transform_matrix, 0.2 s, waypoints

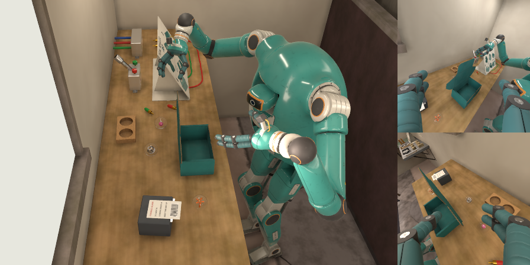R 429 -258 292, 49 57 -66, 63 -76 -18, 74, tips 0 -50 146, 12 41 147, -12 41 147. L 372 249 400, 35 -89 -28, -90 -40 15, 126, tips 0 75 145, 12 -74 147, -12 -74 147. Base. Camera 798 999 1129, -28 -69 -66, -94 35 2
right matrix: 0.602 0.630 0.490 0.429 0.331 -0.756 0.565 -0.258 0.727 -0.178 -0.663 0.292; gripper: 0.074; thumb: 0.000 -0.050 0.146; index: 0.012 0.041 0.147; middle: -0.012 0.041 0.147
left matrix: 0.248 -0.902 0.354 0.372 -0.195 -0.404 -0.894 0.249 0.949 0.153 -0.276 0.400; gripper: 0.126; thumb: 0.000 0.075 0.145; index: 0.012 -0.074 0.147; middle: -0.012 -0.074 0.147
base: 0.000 0.000 0.000

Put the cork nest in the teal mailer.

right matrix: 0.697 0.504 0.509 0.460 0.275 -0.844 0.460 -0.265 0.662 -0.181 -0.727 0.262; gripper: 0.063; thumb: 0.000 -0.041 0.146; index: 0.012 0.039 0.147; middle: -0.012 0.039 0.147
